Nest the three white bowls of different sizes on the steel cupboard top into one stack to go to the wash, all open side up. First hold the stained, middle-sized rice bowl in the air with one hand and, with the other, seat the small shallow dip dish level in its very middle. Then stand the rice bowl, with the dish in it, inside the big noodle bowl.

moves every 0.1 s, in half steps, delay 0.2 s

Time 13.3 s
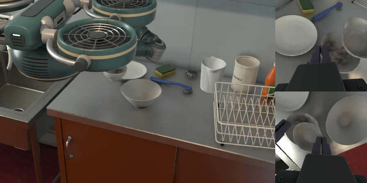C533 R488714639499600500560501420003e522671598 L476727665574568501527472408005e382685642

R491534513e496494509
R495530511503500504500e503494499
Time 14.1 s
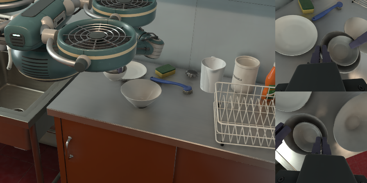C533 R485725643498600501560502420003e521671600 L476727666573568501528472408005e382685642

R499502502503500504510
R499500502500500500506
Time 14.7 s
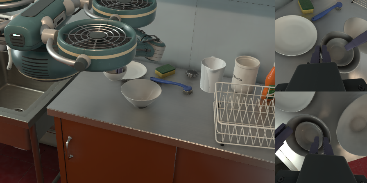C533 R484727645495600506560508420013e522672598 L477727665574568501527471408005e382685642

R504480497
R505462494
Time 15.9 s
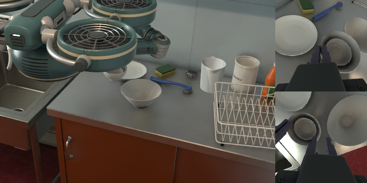C533 R489712639495600506560508420022e526665593 L476727665574568501527472408005e382685642

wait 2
R506494505 L500490500
R514486512500500500506 L501478498
R529472523 L512462488499498502500
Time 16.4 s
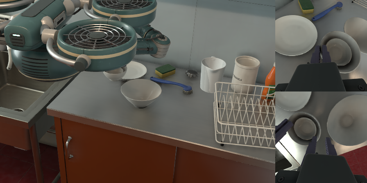C533 R489712639495600506560508420022e526665593 L476727665574568501527472408005e382685642

R540460531500500500511 L527456473499494502500
R549452537 L550466449499490502500
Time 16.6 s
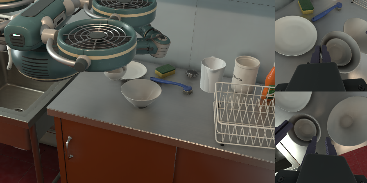C533 R490711640494600506560508420022e526665593 L477725665573568501527472408005e381684643

R547454536500500500512 L568484431500488500500
R536464527e496478513 L577494420498486499500
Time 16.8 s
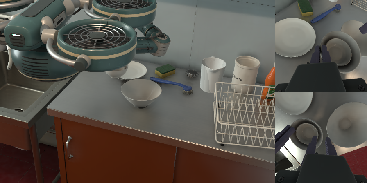C533 R493708643494600506560508420022e526663594 L479721663573569503529472408005e383683644

R522478518e498476508 L578500418496484498500
R512490508 L575510421496486498500
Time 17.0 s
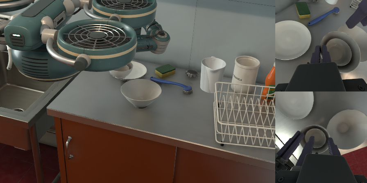C533 R498703646494600505560508420034e525661596 L485719657572569506533473410005e387683643

L573526424498488499500
L560550438
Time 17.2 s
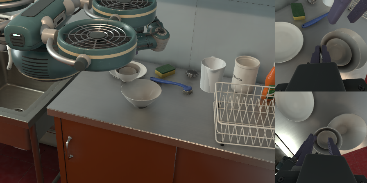C533 R500700648494600505560508420034e525659597 L493719649572569510538473412005e395684640

L544568455498498499500
L523576476
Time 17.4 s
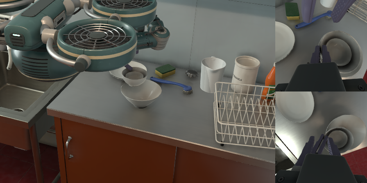C533 R501700649494600505560508420034e525658597 L500721641571569513542473414005e402686635

L509570491
L500556500
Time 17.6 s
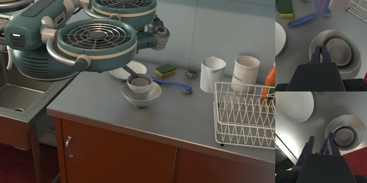C533 R501700649494600506560508420034e525658597 L505728636571569514543473414005e407688630

L497542501e502506492
L498526499e503500499
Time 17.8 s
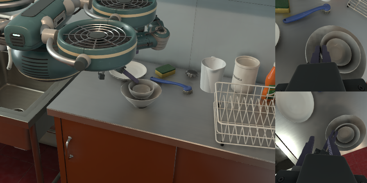C533 R501700649494600506560508420034e525658597 L507735635571569514543472414005e408690626

L500518500e504498502
L500510500e502498501
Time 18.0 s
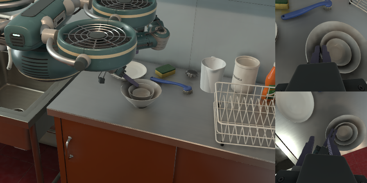C533 R501700649494600506560508420034e525658597 L506739635571569514543472414005e409691625

L500504500500500500510e502498501
L500500500500500500504
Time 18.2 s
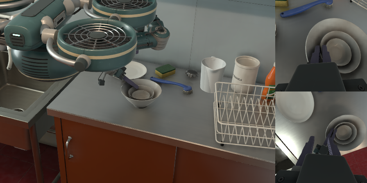C533 R501700649494600506560508420034e525658597 L506742635571569513543472414005e409691625

L499498502
L498490504
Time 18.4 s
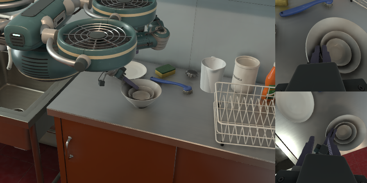C533 R501700649494600506560508420034e525658597 L506742635571569513543472414005e409690625

L496480509
L496462509
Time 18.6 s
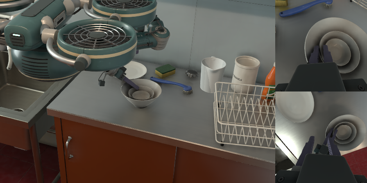C533 R501700649494600506560508420034e525658597 L507742635571569513543472414015e409690625

L492446512
L485428513
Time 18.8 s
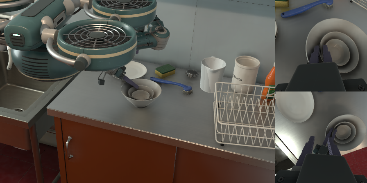C533 R501700649494600506560508420034e525658597 L506740636571569513543472414008e409690626

L481416511500500500516
L480414508
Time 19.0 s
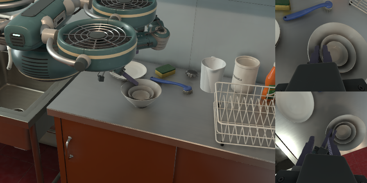C533 R501700649494600506560508420034e525658597 L505735637571569513543472414008e407689629

L483420507500500500532
L487438505
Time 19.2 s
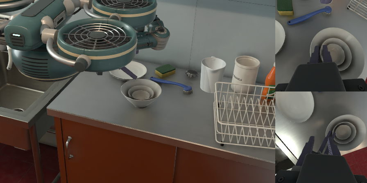C533 R501700649494600506560508420034e525658597 L504727638571569513543472414008e405686632

L492462503
L496482500
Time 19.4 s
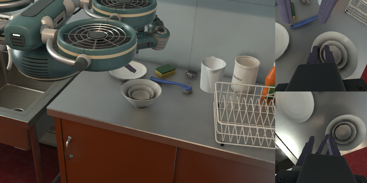C533 R501700649494600506560508420034e525658597 L502719639571569513543472414022e404684635

hold
hold
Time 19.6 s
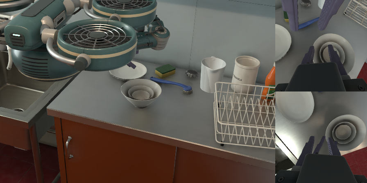C533 R501700649494600506560508420034e525658597 L501714639571569513543472414040e403682636

hold
hold
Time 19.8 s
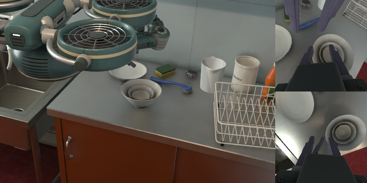C533 R501700649494600506560508420034e525658597 L500713639571569513543472414040e403682636

hold
hold
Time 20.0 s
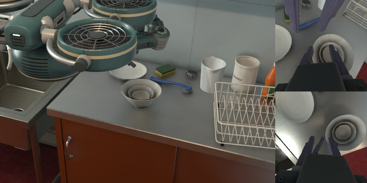C533 R501700649494600506560508420034e525658597 L500714639571569513543472414040e403682636

hold
hold
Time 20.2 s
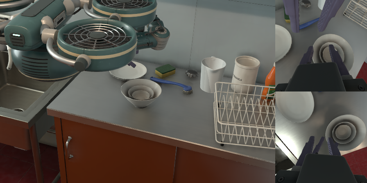C533 R501700649494600506560508420034e525658597 L500714639571569513543472414040e403682636

hold
hold
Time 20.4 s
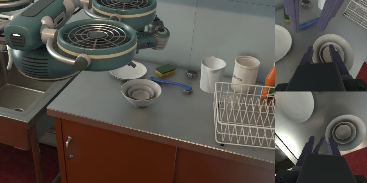C533 R501700649494600506560508420034e525658597 L501714639571569513543472414040e403682636

done
